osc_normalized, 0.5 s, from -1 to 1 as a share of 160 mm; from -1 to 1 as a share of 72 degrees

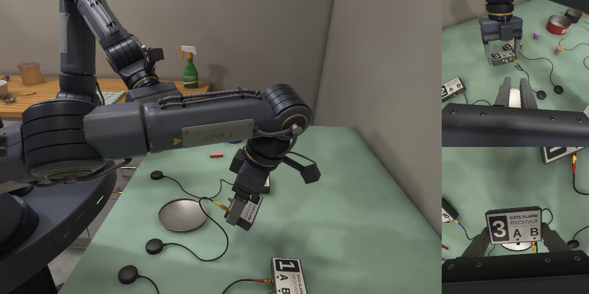R 583 -40 94, -29 13 -95, -16 -98 -9, 84. L 436 12 205, 66 -45 -60, -57 -82 -1, 15. Camera 640 -515 467, -18 87 -46, 98 21 1

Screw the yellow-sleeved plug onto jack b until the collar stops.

[0.162, 0.176, -0.046, -0.004, -0.139, 0.231, -0.31, 0.000, 0.001, 0.000, 0.000, 0.000, 0.000, 0.72]
